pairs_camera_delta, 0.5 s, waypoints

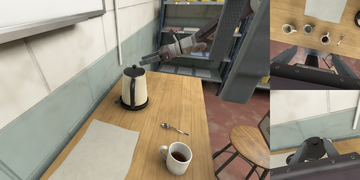R 43 -152 710, -88 21 42, 24 -56 80, 50. L 127 -32 193, 1 82 57, 31 -55 78, 110. Camera 555, -1 -82 -57

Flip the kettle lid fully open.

R: position x=-45 y=+20 z=+24 grip=-8 | L: position x=-1 y=+0 z=+0 rotation rx=+0.1 ry=+0.0 rz=+0.0
